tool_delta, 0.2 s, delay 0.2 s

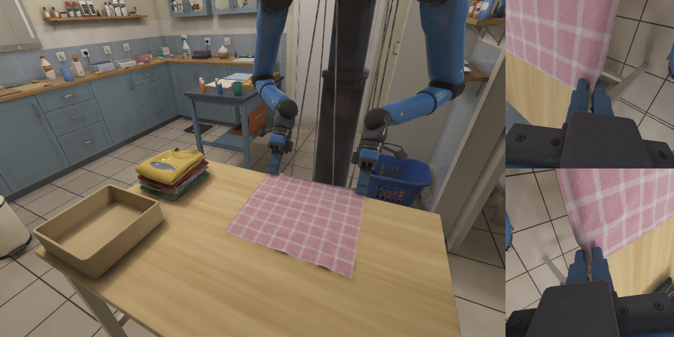R 51 472 736, -26 82 -51, -37 -57 -73, 10. L 310 473 604, -26 82 -51, 37 58 73, 10. Base. Camera 1284, -3 53 85, 100 5 0

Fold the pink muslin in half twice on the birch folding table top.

R500499499500500500498 L500500499500500500499 B500500500
